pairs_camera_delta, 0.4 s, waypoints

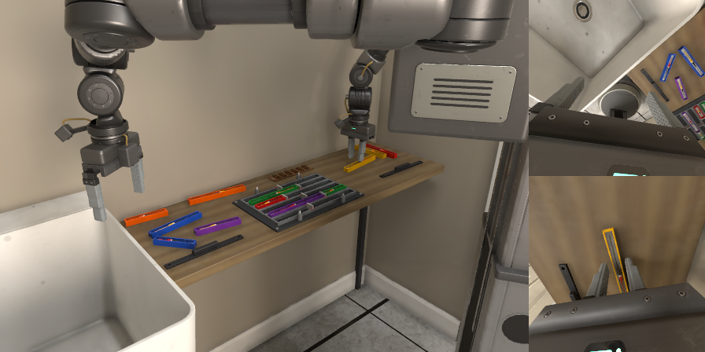R 322 -70 1523, 2 91 41, -69 -28 67, 30. L -274 45 828, 2 91 41, 33 -39 86, 110. Base. Camera 597, -2 -91 -41

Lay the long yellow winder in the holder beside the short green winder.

R: position x=+1 y=+18 z=+7 rotation rx=+0.1 ry=+0.0 rz=+0.0 | L: position x=+0 y=+0 z=+0 | base forward=+0 left=+0 turn_left=+0.0
